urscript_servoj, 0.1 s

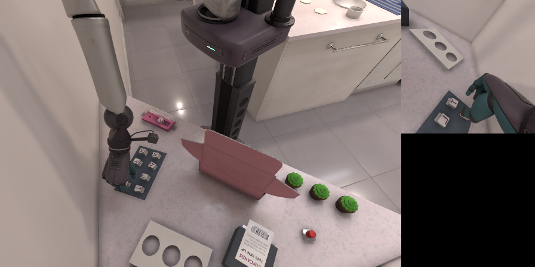R joints 13 79 28 92 -6 -14 -48, 555 160 80, 0 0 -100, 76 65 0, 15, tips 15 25 124, 15 68 125, 7 43 74, -10 40 66, -22 39 60. Torso joints 929. Base. Camera 513 475 693, -36 -44 -82, -78 63 1
servoj([0.2271, 1.3740, 0.4937, 1.6111, -0.1052, -0.2378, -0.8304])
rq_move(214)
set_thumb([0.015, 0.025, 0.124])
set_index([0.015, 0.068, 0.125])
set_middle([0.007, 0.043, 0.074])
set_ring([-0.010, 0.040, 0.066])
set_little([-0.022, 0.039, 0.060])
set_torso([0.929])
set_base([0.000, 0.000, 0.0000])

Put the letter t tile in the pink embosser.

servoj([0.2181, 1.4162, 0.4906, 1.5902, -0.1141, -0.2590, -0.8327])
set_thumb([0.015, 0.026, 0.125])
set_middle([0.006, 0.043, 0.074])
set_ring([-0.010, 0.040, 0.065])
set_little([-0.021, 0.039, 0.059])
